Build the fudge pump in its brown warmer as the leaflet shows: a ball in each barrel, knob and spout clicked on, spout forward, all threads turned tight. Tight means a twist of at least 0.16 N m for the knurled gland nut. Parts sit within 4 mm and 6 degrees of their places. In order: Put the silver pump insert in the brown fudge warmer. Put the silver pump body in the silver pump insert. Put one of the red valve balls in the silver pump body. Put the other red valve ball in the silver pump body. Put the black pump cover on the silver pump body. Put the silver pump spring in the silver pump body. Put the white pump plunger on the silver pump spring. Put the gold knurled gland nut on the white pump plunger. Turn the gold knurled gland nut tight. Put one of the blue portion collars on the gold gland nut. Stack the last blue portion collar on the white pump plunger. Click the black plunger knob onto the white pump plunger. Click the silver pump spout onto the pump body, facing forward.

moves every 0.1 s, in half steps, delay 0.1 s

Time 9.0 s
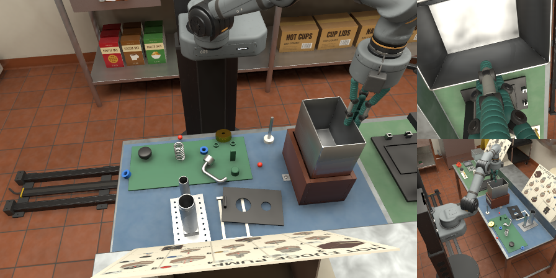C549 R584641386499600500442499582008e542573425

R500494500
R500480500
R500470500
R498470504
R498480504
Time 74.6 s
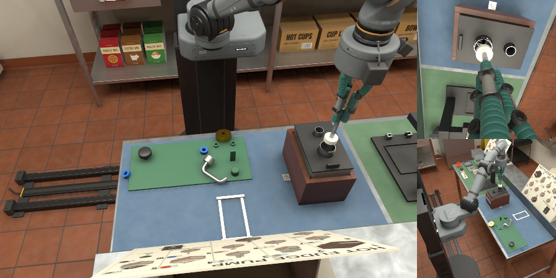C549 R571629379500600500415500553008e534570422

R500508500
R502516500
R502520502
R500520502e494512496
R500522500
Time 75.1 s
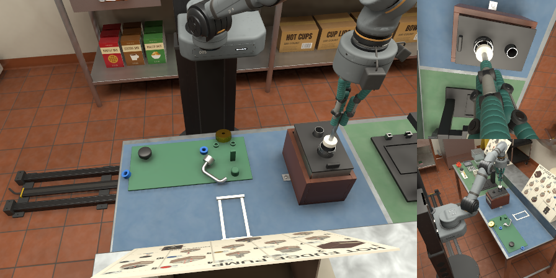C549 R572632379500600500415499553008e534571422

R500522500
R500514502
hold
R500500500
hold
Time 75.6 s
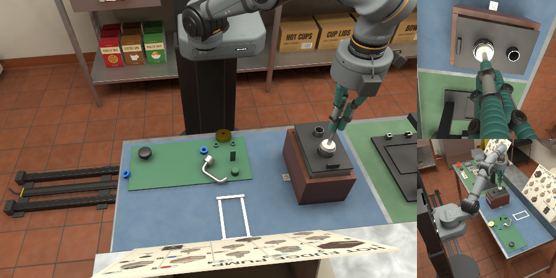C549 R572636379500600500415500553008e532573421

hold
hold
R500522500
R500542500
R500544500
R500532500
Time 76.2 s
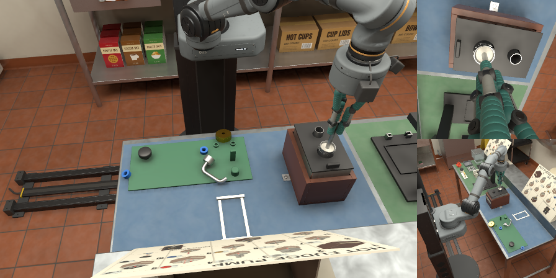C549 R572640379499600500415499552008e532574421

R500516500
hold
hold
R500500500500500500517
hold
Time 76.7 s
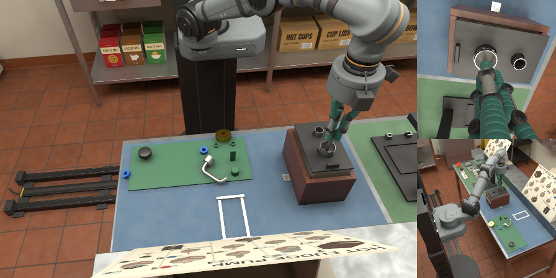C549 R572645379500600500415500553008e531576421

hold
hold
hold
hold
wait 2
R492472506500496500540
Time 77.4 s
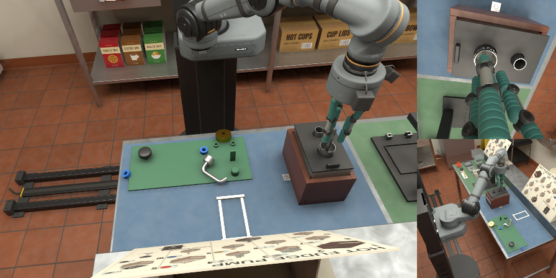C549 R572645379500600500415500553025e531576421

R482444514500490500540
R461432527500482500540
R445442539500474500536
R431474548502466500500
R425508554502462500500
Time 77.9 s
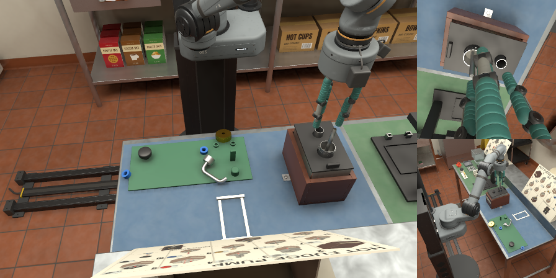C549 R564632384500600500409500541051e523566427

R425536554502462502500
R429554552502464502500
R433560550502466500500
R433562548502466500500
R433562548502466500500e447498537
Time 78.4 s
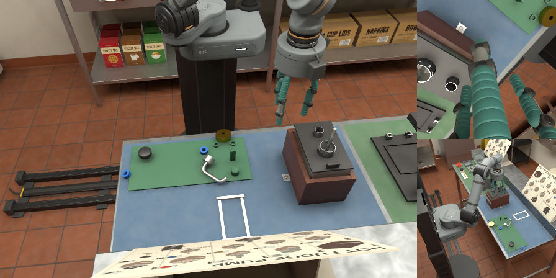C549 R544642398500600500400500507070e503559439

R435564550502466500500
R435562550502466500500
R435562546500466498500
R431564546500466498500
R431562548502468500500
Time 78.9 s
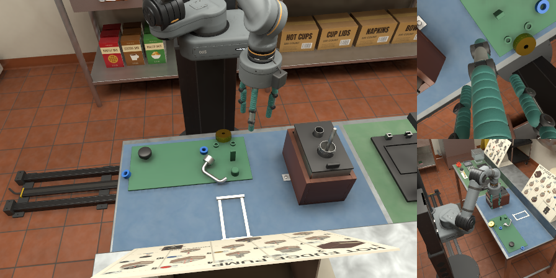C549 R526660411500600500403500474070e491558449

R435560548502468500500
R439558544500468500500
R449546537500476500500
R463534527502484500500
R482516512502490500500
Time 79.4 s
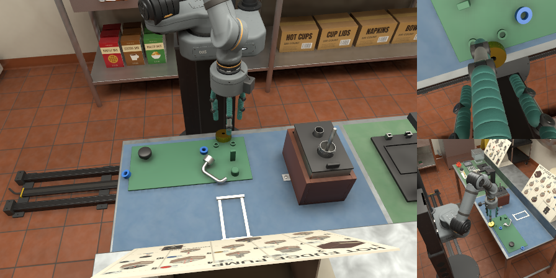C549 R509676423500600500415500448070e484559454

R496504504
R500500500500500502500
hold
hold
R500510500490500500500
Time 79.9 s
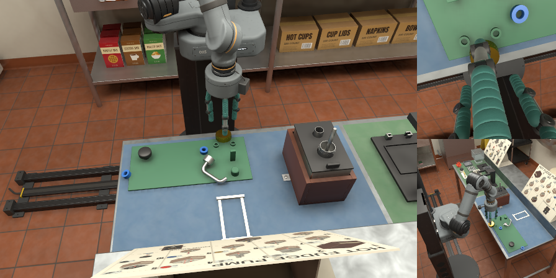C549 R506678424500600500417500444070e484559454

R498522502480500501500
R496528506474500501500
R500532506470500499500
R504538502478500499500
R504540500488500500500
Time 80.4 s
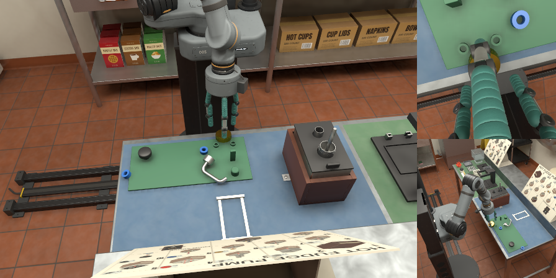C549 R506684424499598482417489445070e486562462

R502534494e512526496
R500522496498500498500e506514488
R498514496
R498508498
R500504498
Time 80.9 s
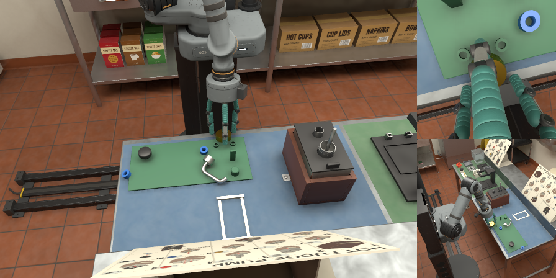C549 R506692424500597477417487445070e489568463

hold
R500500500
R500500500500500500474
hold
R500500500
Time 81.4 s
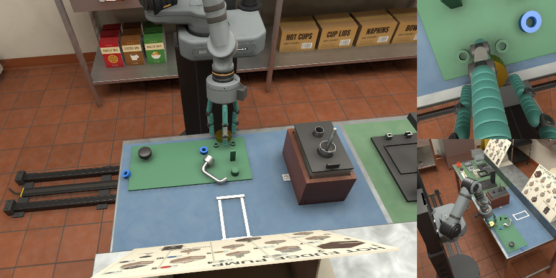C549 R506692424500597477417487445069e489569463

hold
hold
hold
hold
hold
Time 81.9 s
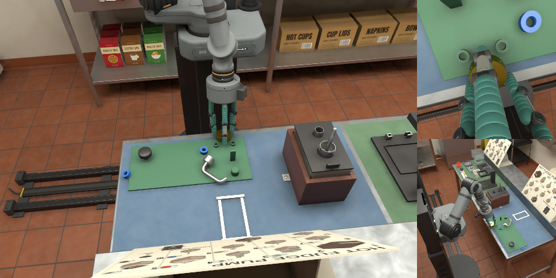C549 R506693424500597477417487445051e489569463

R500500500500500500490
hold
hold
hold
hold
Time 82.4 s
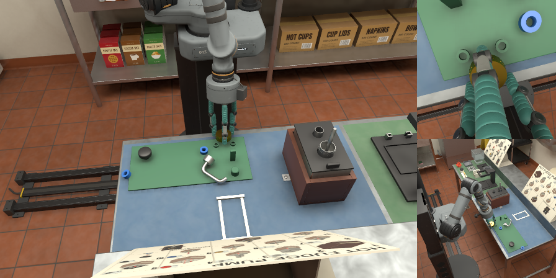C549 R506693424500597477417487445051e489569463

R506470496502496502500
R516440486502488504500e496442482
R535426471504476506500e505434464
R551426461506466508500e513446460
R565426456508458510500e519460464
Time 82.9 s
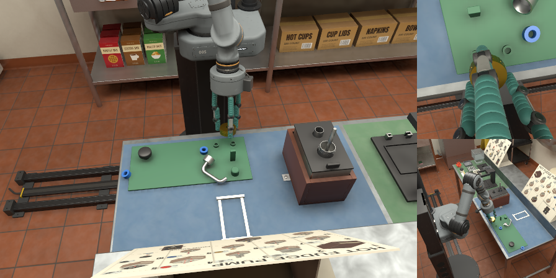C549 R511680420501598478425486435051e489560459

R567430454506456510500
R569430452506454508500
R569428452506454508500
R569428452506454508500
R569430452506454506500
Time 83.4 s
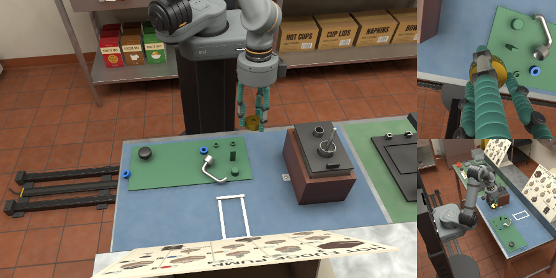C549 R529661408500599485460487409051e494552451

R567430452506452506500
R567430452506452506500
R567432452506454504500
R569430450506454504500
R569434450506452504500
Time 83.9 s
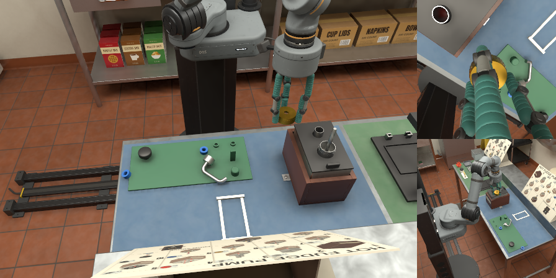C549 R548642395500600493502493400051e505553442

R571440448506450502500
R575458446506448502500
R575478446504448502500
R563496456504458500500
R545504469502470500500
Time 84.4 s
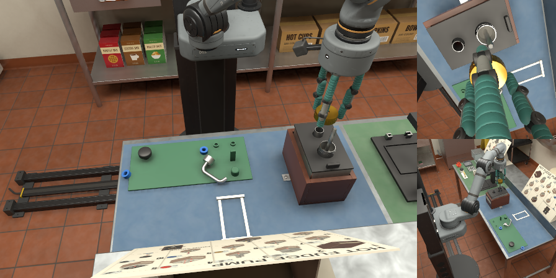C549 R567630382500600499547500412050e526562427

R522502483500484500500
hold
hold
hold
R502508500
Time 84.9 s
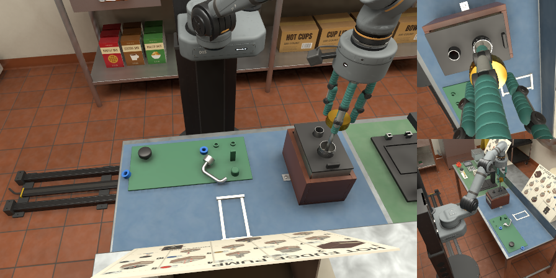C549 R571631379500600500556500417050e534568423

R502516500
R502518500
R500516500
R500520502
R500520500
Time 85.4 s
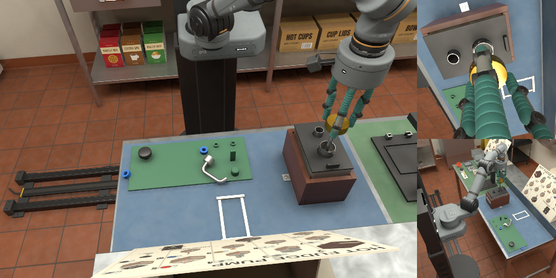C549 R572635379499600500556500417050e534568423

R500514500
R500504500
hold
hold
R500524500
R500548500
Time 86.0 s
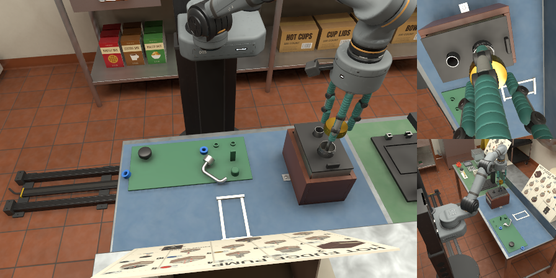C549 R572638379500600500556500417050e533569423

R498562500
R498560500e488522494
R500548502
R500530500
R500514500
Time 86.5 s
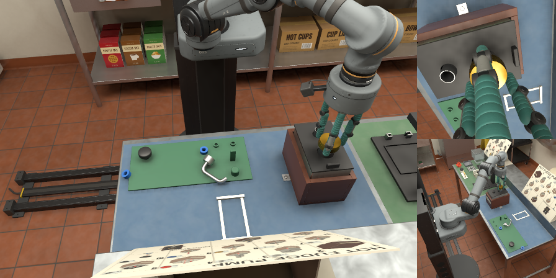C549 R572652379499600500556501417050e532574421

hold
hold
R500502500
R500502500500508500505
R500502500500544500500
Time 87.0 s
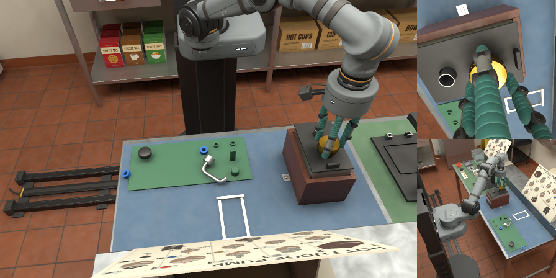C549 R571654379500600500556500417050e531574421

R500502500500584500500
R500502500500604500500
R500502500500606500500
R500502500500606500500
R500502500500604500500e498510498
